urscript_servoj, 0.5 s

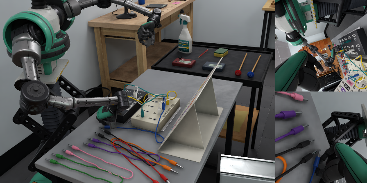R joints 24 60 -44 97 102 -91 -153, 312 -239 815, 11 46 -88, -97 25 1, 3, tips 15 33 124, 16 60 126, 6 43 74, -10 40 66, -21 39 60. L joints 106 41 -124 70 0 83 -2, 509 107 1075, 26 -86 -43, 95 30 -1, 8, tips 15 -30 124, 15 -63 125, 6 -43 74, -10 -40 66, -22 -39 59. Torso joints 314. Base. Camera 519 -1345 1550, -5 89 -46, 100 2 -7
servoj([0.4180, 1.0430, -0.7617, 1.6882, 1.7787, -1.5944, -2.6658]) # right
rq_move(246) # right
set_thumb([0.015, 0.033, 0.124]) # right
set_index([0.016, 0.060, 0.126]) # right
set_middle([0.006, 0.043, 0.074]) # right
set_ring([-0.010, 0.040, 0.066]) # right
set_little([-0.021, 0.039, 0.060]) # right
servoj([1.8548, 0.7177, -2.1590, 1.2230, 0.0004, 1.4564, -0.0341]) # left
rq_move(233) # left
set_thumb([0.015, -0.030, 0.124]) # left
set_index([0.015, -0.063, 0.125]) # left
set_middle([0.006, -0.043, 0.074]) # left
set_ring([-0.010, -0.040, 0.066]) # left
set_little([-0.022, -0.039, 0.059]) # left
set_torso([0.314])
set_base([0.000, 0.000, 0.0000])

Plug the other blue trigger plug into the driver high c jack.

servoj([0.4137, 1.0499, -0.7594, 1.6859, 1.7813, -1.5955, -2.6746]) # right
rq_move(247) # right
set_thumb([0.015, 0.034, 0.124]) # right
set_index([0.015, 0.060, 0.126]) # right
rq_move(232) # left
set_thumb([0.015, -0.029, 0.125]) # left
set_index([0.015, -0.063, 0.126]) # left
set_ring([-0.010, -0.040, 0.065]) # left
set_little([-0.021, -0.040, 0.059]) # left
set_base([0.000, 0.000, 0.0001])
